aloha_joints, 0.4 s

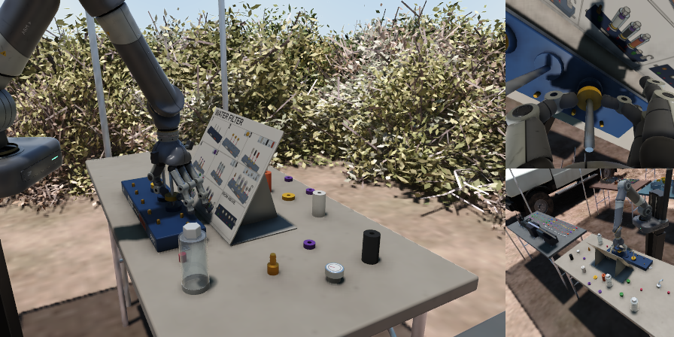R joints 0 31 25 125 -35 34 69, 457 162 78, -1 0 -100, 84 -54 0, 35, tips 0 -31 158, 30 95 176, 0 27 159, -30 94 176. Torso joints 853. Base. Camera 701 -927 518, -1 95 -31, 100 0 -2
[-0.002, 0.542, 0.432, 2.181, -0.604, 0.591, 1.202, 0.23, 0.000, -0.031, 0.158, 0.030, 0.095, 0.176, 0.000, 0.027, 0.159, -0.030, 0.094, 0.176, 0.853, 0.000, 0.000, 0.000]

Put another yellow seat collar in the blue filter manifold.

[-0.035, 0.580, 0.394, 2.181, -0.622, 0.539, 1.245, 0.13, 0.000, -0.025, 0.156, 0.030, 0.095, 0.176, 0.000, 0.016, 0.155, -0.030, 0.094, 0.176, 0.853, 0.000, 0.000, 0.000]
